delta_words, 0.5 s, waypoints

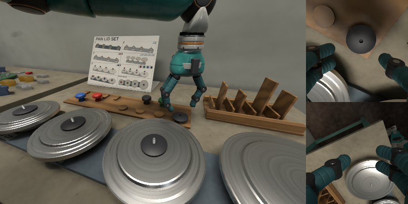R 470 -48 -46, 0 100 0, -64 0 -77, 33, tips 0 -17 145, 12 33 146, -12 33 146. L 86 166 288, 0 100 0, 98 0 19, 58, tips 0 38 146, 12 -37 146, -12 -37 147. Base. Head 19 29. Camera 233, 0 49 87, 100 0 0

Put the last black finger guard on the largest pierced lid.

R near 1 tipaway 0i500501500m500500500 L right 6 down 12 away 10 tipaway 0 close 1t500500500i500500500m500500500 B500500500 E499500
